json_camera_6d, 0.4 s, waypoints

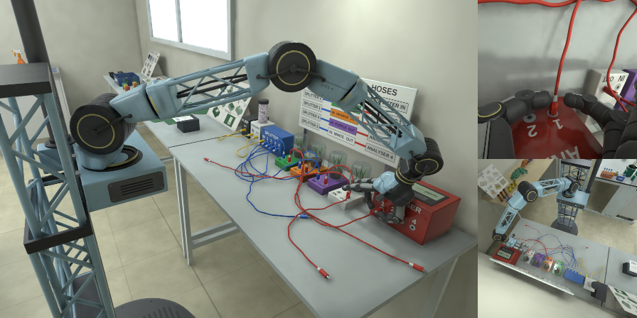R 469 181 1040, -18 68 71, -53 -68 51, 17, tips 0 -21 158, 30 119 161, 0 19 160, -30 121 160. Base. Camera 659, 0 -90 -43
{"arm": {"position": [0.469, 0.181, 1.040], "rotation": [-0.831, 0.282, -0.479, -0.526, -0.677, 0.515], "gripper": 0.017, "thumb": [0.000, -0.021, 0.158], "index": [0.030, 0.119, 0.161], "middle": [0.000, 0.019, 0.160], "ring": [-0.030, 0.121, 0.160]}, "base": [0.000, 0.000, 0.000]}

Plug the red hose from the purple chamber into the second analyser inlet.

{"arm": {"position": [0.468, 0.182, 1.040], "rotation": [-0.837, 0.274, -0.473, -0.517, -0.680, 0.520], "gripper": 0.019, "thumb": [0.000, -0.022, 0.157], "index": [0.030, 0.125, 0.157], "middle": [0.000, 0.021, 0.160], "ring": [-0.030, 0.125, 0.156]}, "base": [0.000, 0.000, 0.000]}
